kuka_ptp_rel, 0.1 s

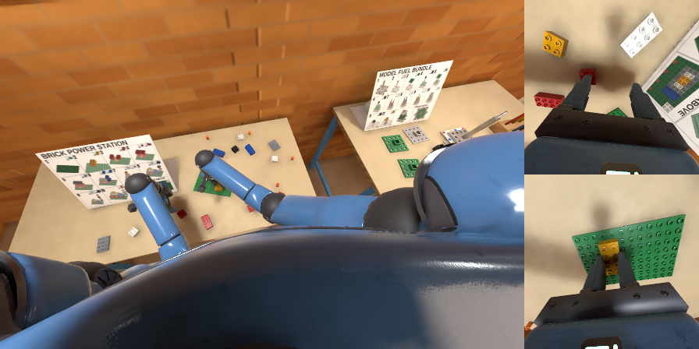R joints -41 26 68 0 -94 64, 463 122 781, 0 0 -100, 38 92 0, 24. L joints 21 -1 109 0 -108 -93, 401 340 807, 0 0 -100, 95 31 0, 70. Torso joints 667. Base. Camera 90 -13 1571, 42 -9 -90, -22 -98 0

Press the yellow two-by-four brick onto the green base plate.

R: PTP_REL {A1 0.02, A2 0.10, A3 -0.91, A4 0.01, A5 0.79, A6 -0.02}
R: GRIP(0.2)
L: PTP_REL {A1 -0.02, A2 0.05, A3 -0.07, A4 -0.01, A5 0.01, A6 0.01}
